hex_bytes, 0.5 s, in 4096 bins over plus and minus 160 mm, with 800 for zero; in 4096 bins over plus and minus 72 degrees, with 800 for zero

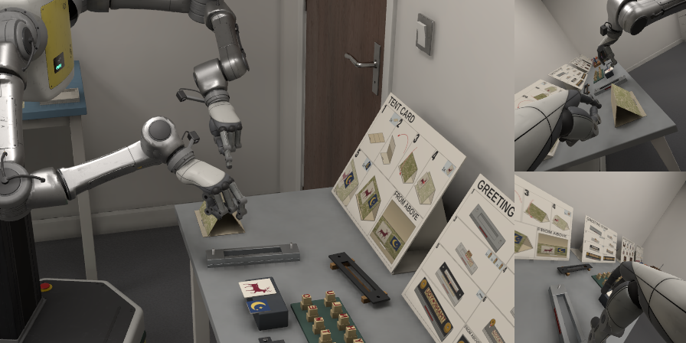R -66 849 1619, 32 95 -5, 72 -27 -64, 28, tips 14 20 124, 17 82 124, 7 47 80, -11 44 71. L -92 870 1976, 4 98 -20, -43 20 88, 0, tips 27 -85 102, 31 -118 131, 5 -44 71, -11 -41 63. Base. Camera 969, 0 42 91, 100 1 0

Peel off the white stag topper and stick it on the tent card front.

60EBAC86C8AA7629F0A857FC7E681A8018218178008008008008008007AD71782B7FC7FE7F3FFF800800800800800800800800800800800800800800800
